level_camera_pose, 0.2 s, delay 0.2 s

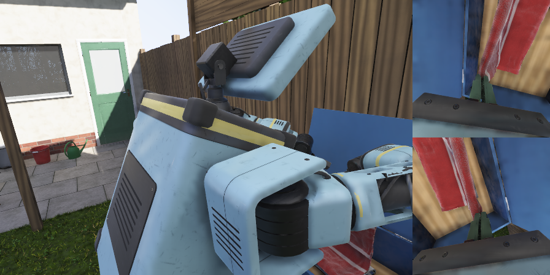R 519 513 682, 28 95 11, 88 -30 36, 2. L 423 512 912, 28 96 10, -88 30 -36, 4. Base. Camera 776, -2 28 96, 100 6 0
R630628420528595511588470536002 L606628478528596510412530464004 B500500500

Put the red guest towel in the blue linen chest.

R634635422532594513587466535003 L610635480532594512413534465004
